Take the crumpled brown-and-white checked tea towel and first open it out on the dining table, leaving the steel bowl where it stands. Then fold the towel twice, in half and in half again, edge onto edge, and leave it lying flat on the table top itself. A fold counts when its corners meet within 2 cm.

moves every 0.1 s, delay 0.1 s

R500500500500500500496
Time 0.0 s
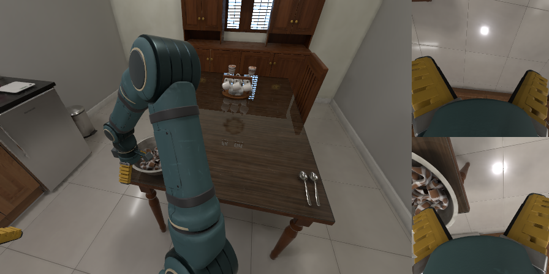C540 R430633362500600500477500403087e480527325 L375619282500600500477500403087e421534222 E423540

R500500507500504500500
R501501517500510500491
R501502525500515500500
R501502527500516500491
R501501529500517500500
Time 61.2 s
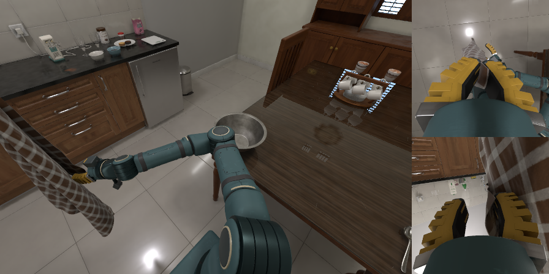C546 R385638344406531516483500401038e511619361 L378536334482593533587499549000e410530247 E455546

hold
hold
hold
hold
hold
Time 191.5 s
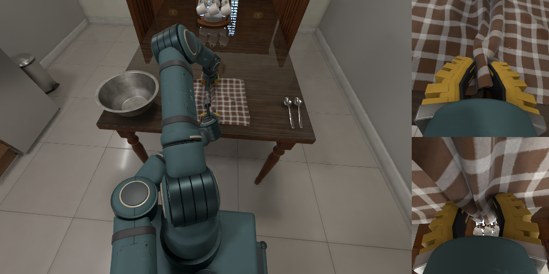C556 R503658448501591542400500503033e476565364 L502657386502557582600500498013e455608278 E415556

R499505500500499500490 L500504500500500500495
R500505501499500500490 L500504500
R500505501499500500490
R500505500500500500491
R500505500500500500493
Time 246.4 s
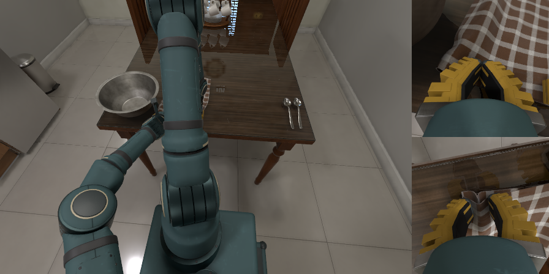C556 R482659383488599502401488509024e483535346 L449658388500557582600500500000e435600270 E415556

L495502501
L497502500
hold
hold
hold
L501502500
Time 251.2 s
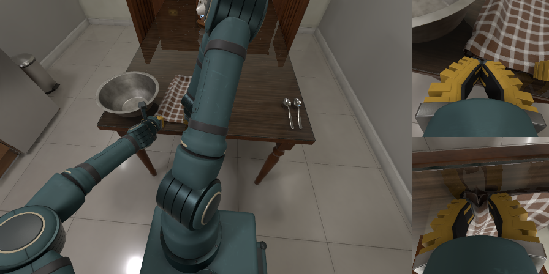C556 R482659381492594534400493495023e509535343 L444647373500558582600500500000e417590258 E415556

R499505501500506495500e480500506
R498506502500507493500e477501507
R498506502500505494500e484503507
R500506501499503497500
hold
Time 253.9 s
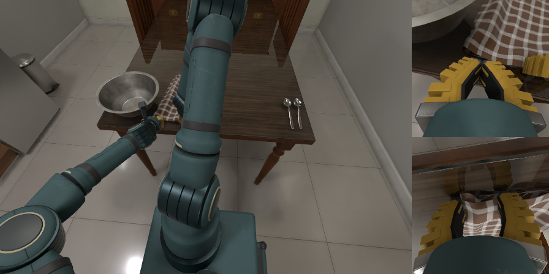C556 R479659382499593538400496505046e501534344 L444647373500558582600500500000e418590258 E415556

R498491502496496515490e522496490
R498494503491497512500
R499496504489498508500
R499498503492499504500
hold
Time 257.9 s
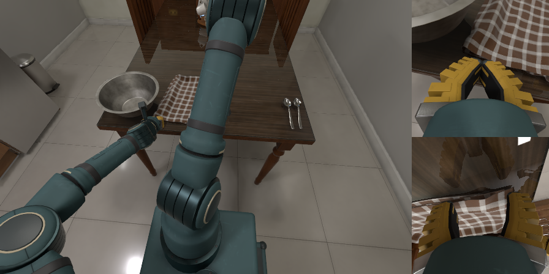C556 R491656391459591511471498404063e509538345 L444648373500558582600500500000e418590258 E415556

R496507509e500509508
R499508504e501507505
R499508500
R499508499
R500506500
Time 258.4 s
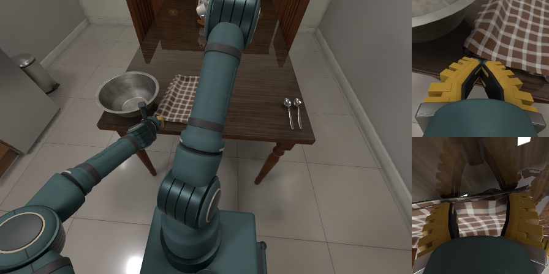C556 R490660393459591511472499404063e509541348 L444647373500558582600500500000e417590258 E415556

R500506500
hold
R500506499499500500497
R500506499499500500506
hold
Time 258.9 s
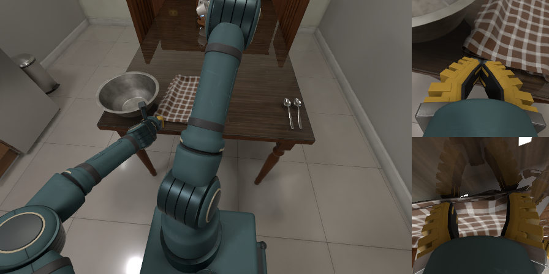C556 R490660393459591511472500404063e510541348 L444647373500557582600500500000e418590258 E415556

R499507500
R499507500499502500500
R499506500500503500500
R499505499500504501500
R499505499499504501500
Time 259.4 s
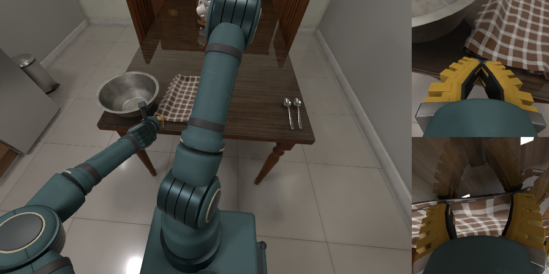C556 R490660393460591513469500405070e510541348 L444647373500557582600500500000e417590258 E415556

R498505500499503500500
hold
hold
R500498499
R501491498
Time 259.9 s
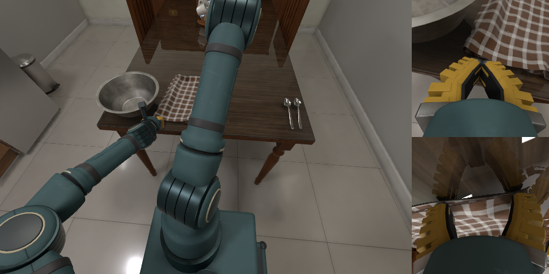C556 R490660393460591514466499406070e510541348 L443647373500557582600500500000e417590258 E415556

R505488494500500500497
R509488489500500500516
R512491483e497488490
R513493480501500500500e495488490
R514494479e495489491
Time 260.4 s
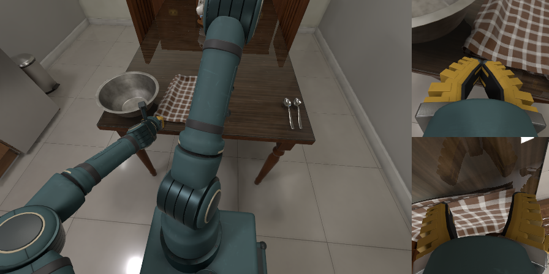C556 R494655386460591514466500406069e508534342 L444647373500558582600500500000e418590258 E415556

R514495481e496491492
R508498488e497495496
hold
hold
hold
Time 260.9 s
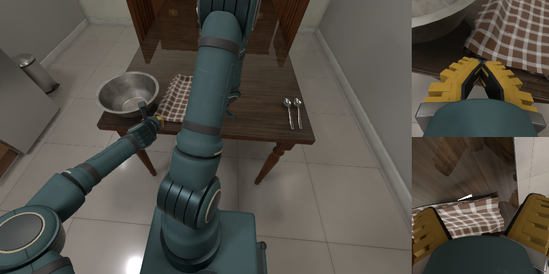C556 R498653381460591514466500406087e507532340 L444647373500558582600500500000e417590258 E415556

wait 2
R504498514 L495494490502495500520
R508497530500500501500 L490487480503489501540
R511496541 L487482474504485501540
R512495546501499502500 L487480473505484501540e482501480
R513495549 L486480471506484501540e483502480
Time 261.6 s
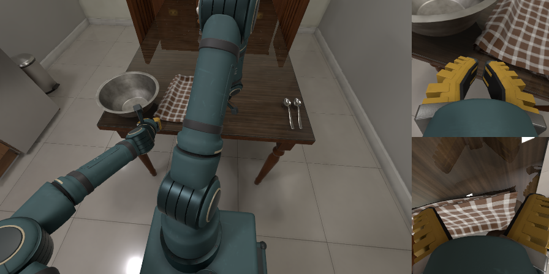C556 R501652392459590514466500406087e507535344 L440643365488554583599501513021e412591252 E415556

R512496549501499501500 L486480471505484501540e486498482
R511498550501499502500 L487482473505485501528e490495486
R510500549501499502500 L489484478504487502500e493496490
R510502550501499502500 L493491486502492501500e496498494
R508503551502498503500
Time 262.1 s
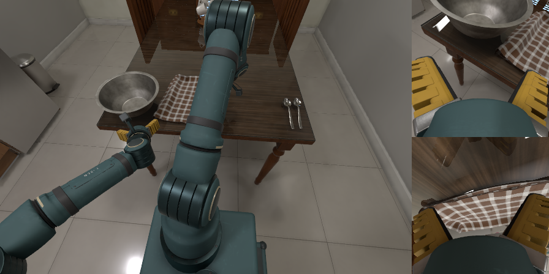C556 R508651418456589514468499405087e509548353 L433633351465546582592500539087e405590243 E415556

R509505552502498503500
R508505550501498503500
R506504543501499503500 L500500500
R505504536502499502500
R503502522
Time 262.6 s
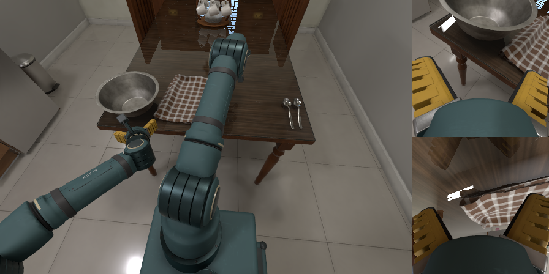C556 R513653445451586513472499404087e513580365 L432632350463546581591500542087e404589242 E415556

R501501509
hold
hold
R507490491499503499500
R514479481499505497500
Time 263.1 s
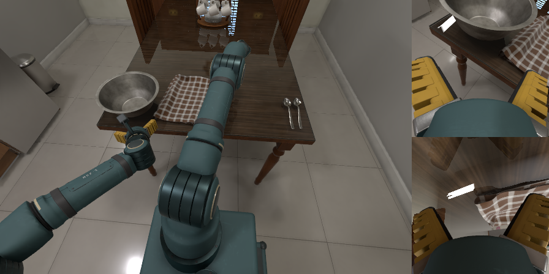C556 R513653449451586514472500404087e513580365 L432632350463546581591500542087e404589242 E415556

R520469474499507495500
R522468470498508495500
R522469467497508495500
R523470464497508495500
R523472461497509495500
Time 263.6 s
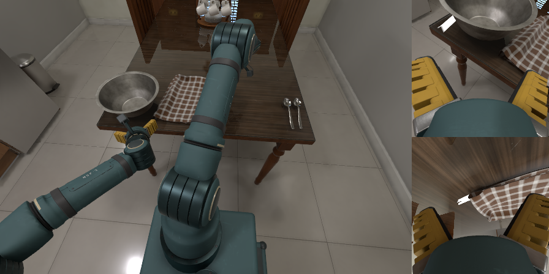C556 R524637434461590518459500409087e513552355 L432632350463546581591500542087e404589243 E415556

R522475459497509495500
R521478458496509495500
R521478457496509495500
R521479457496509494500
R520480458496508495500
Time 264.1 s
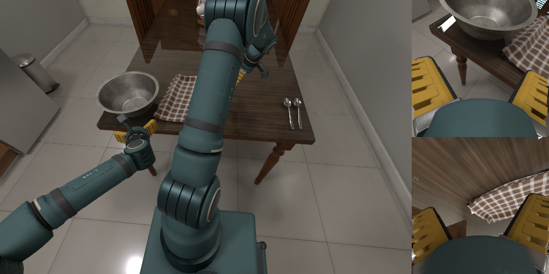C556 R535624411472594519444500417087e508533340 L432632350463546581591500542087e404589243 E415556

R518482463497507496500
R516485469497506496500
R509492483
R503498494499501499500
hold
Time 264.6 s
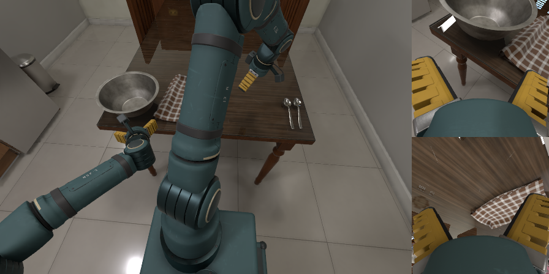C556 R542617396480596517436500423087e505525333 L432632350463546581591500542087e404589243 E415556

hold
hold
R500500501
hold
hold
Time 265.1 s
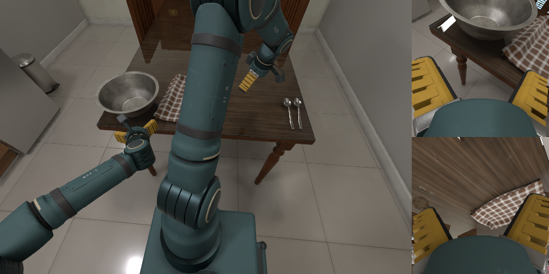C556 R542617396480597517436500423087e505526333 L432632350463546581591500542087e404589243 E415556

hold
hold
hold
hold
hold
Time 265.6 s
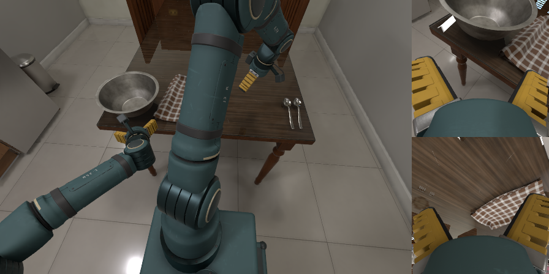C556 R542617396480597517436500423087e505526333 L432632350463546581591500542087e404589243 E415556

hold
hold
hold
hold
hold
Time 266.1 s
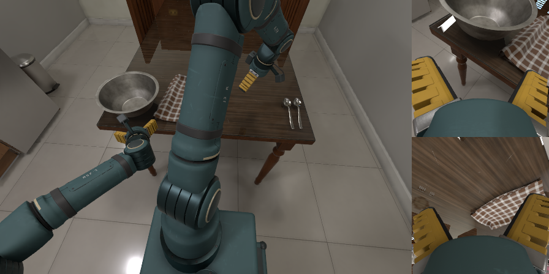C556 R542617396480597517436500423087e505526333 L432632350463546581591500542087e404589243 E415556

done
